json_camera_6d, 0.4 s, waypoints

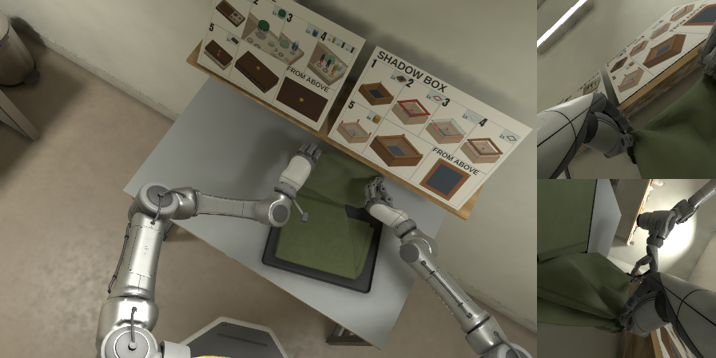R 329 16 1374, 10 -81 58, -98 -19 -10, 0, tips 18 49 132, 18 62 136, 5 57 134, -11 54 131. L 136 -74 1390, 35 -47 81, -35 74 58, 0, tips 18 -49 132, 25 -62 136, 6 -60 135, -11 -55 131. Base. Camera 2322, 8 -34 -94
{"right": {"position": [0.329, 0.016, 1.374], "rotation": [-0.190, 0.558, 0.808, -0.976, -0.193, -0.097], "gripper": 0.000, "thumb": [0.018, 0.049, 0.132], "index": [0.018, 0.062, 0.136], "middle": [0.005, 0.057, 0.134], "ring": [-0.011, 0.054, 0.131]}, "left": {"position": [0.136, -0.074, 1.390], "rotation": [0.871, 0.481, -0.095, -0.345, 0.739, 0.578], "gripper": 0.000, "thumb": [0.018, -0.049, 0.132], "index": [0.025, -0.062, 0.136], "middle": [0.006, -0.060, 0.135], "ring": [-0.011, -0.055, 0.131]}, "base": [0.000, 0.000, 0.000]}

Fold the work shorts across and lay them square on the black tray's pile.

{"right": {"position": [0.329, 0.017, 1.373], "rotation": [-0.190, 0.557, 0.809, -0.976, -0.193, -0.097], "gripper": 0.000, "thumb": [0.021, 0.074, 0.119], "index": [0.021, 0.040, 0.128], "middle": [0.006, 0.051, 0.131], "ring": [-0.011, 0.055, 0.131]}, "left": {"position": [0.136, -0.074, 1.389], "rotation": [0.871, 0.481, -0.095, -0.345, 0.739, 0.579], "gripper": 0.000, "thumb": [0.020, -0.074, 0.119], "index": [0.022, -0.042, 0.127], "middle": [0.006, -0.052, 0.131], "ring": [-0.011, -0.055, 0.131]}, "base": [0.000, 0.000, 0.000]}
